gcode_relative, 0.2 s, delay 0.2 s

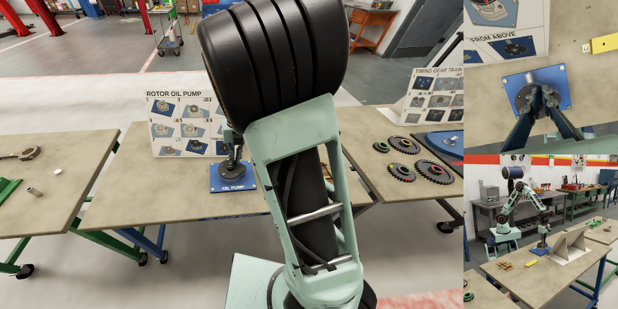R 433 230 82, -1 1 -100, 33 -94 -1, 8. Base. Head 12 48. Camera -3 151 602, 65 14 -74, 21 -98 0

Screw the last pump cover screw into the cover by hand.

G91 G1 X-0.2 Y0.9 Z0.5 A0.1 B0.1 C1.7 S18.5
